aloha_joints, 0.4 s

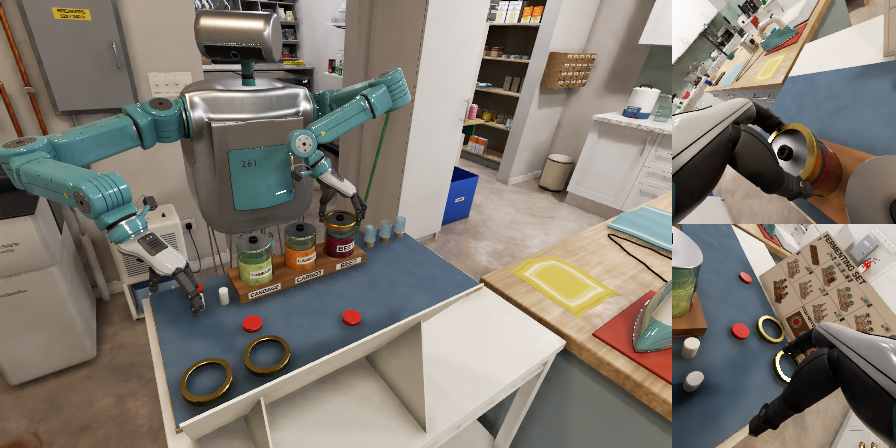R joints 72 70 -69 104 84 -54 -2, 501 -319 1025, 1 0 -100, 83 56 1, 96, tips 15 -12 123, 21 101 126, 4 106 125. L joints 116 14 -113 117 85 -99 156, 404 107 1044, 0 0 -100, -54 -84 0, 80, tips 14 0 124, 21 -95 125, 4 -95 125. Torso joints 356. Base. Camera 1086 -331 1480, -74 46 -49, 51 86 4
[2.021, 0.236, -1.980, 2.036, 1.487, -1.725, 2.726, 0.83, 0.014, 0.000, 0.124, 0.021, -0.095, 0.125, 0.004, -0.095, 0.125, 1.263, 1.228, -1.200, 1.819, 1.465, -0.946, -0.039, 1.00, 0.015, -0.012, 0.123, 0.021, 0.101, 0.126, 0.004, 0.106, 0.125, 0.356, 0.000, 0.000, 0.000]

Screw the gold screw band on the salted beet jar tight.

[2.062, 0.481, -2.068, 2.328, 1.025, -1.391, 2.101, 0.68, 0.017, -0.044, 0.119, 0.020, -0.065, 0.124, 0.004, -0.078, 0.124, 1.266, 1.223, -1.200, 1.813, 1.466, -0.949, -0.040, 1.00, 0.015, -0.013, 0.123, 0.021, 0.105, 0.124, 0.004, 0.106, 0.125, 0.355, 0.000, 0.000, 0.000]
